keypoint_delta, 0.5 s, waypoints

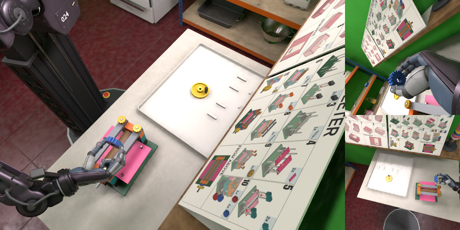R -171 548 214, 40 1 92, 90 17 -40, 29, tips 15 17 105, 20 59 105, 4 58 105, -8 36 47, -18 35 42. Base. Camera 802, -4 88 48, 100 4 0

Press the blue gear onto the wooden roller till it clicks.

R499499501514504493487499505t500529490i498484495m500487495r500500500l501500500 B477470409
